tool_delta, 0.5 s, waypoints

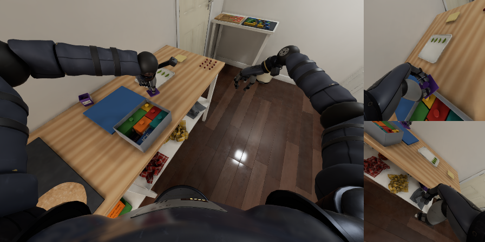R 332 447 542, -2 100 -1, -85 -1 53, 26, tips 15 26 124, 23 67 126, 7 68 125, -10 41 66, -22 39 59. L -148 413 480, 0 100 1, 45 1 -89, 14, tips 15 -35 124, 24 -64 125, 6 -63 125, -10 -42 56, -22 -41 51. Base. Camera 571, 0 82 57, 100 0 0

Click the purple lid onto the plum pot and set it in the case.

R500500500t500499501i500500500m500500500r500500500l500500499 L335390505499500503486t501493498i499504499m500504498r500500500l501500501 B500500500
